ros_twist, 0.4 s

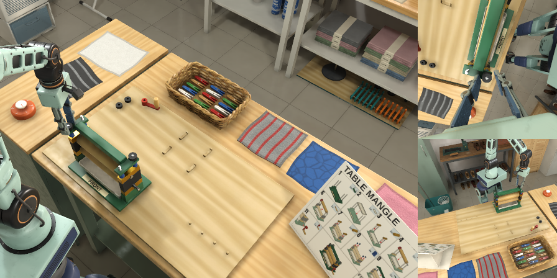R 365 81 230, -1 0 -100, -97 -24 1, 39. Base. Camera -270 -619 1253, 58 20 -79, 37 -93 3

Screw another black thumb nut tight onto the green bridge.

twist: {linear: {x: 0.000, y: 0.001, z: 0.013}, angular: {x: 0.00, y: 0.00, z: 0.00}}
gripper: {position: 0.039}
cmd_vel: {linear: {x: 0.000, y: 0.000}, angular: {z: 0.000}}
